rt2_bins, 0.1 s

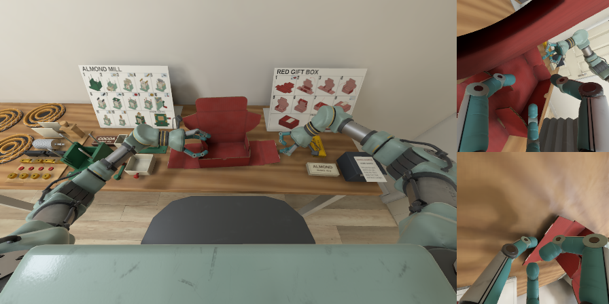R 520 -260 19, -4 50 -87, -5 86 50, 9, tips 0 0 147, 17 9 109, -16 9 109. L 509 99 96, 16 -93 -35, 5 -34 94, 66, tips 0 41 147, 36 -21 147, -36 -21 147. Base. Head 0 55. Camera 96 -1 617, 57 0 -82, 0 -100 0

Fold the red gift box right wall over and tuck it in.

0 128 128 128 128 128 128 237 128 128 128 128 128 128 128 128 128 128 128 128 127 129 128 99 128 130 128 130 126 128 126 127 128 128 128 128 128 128
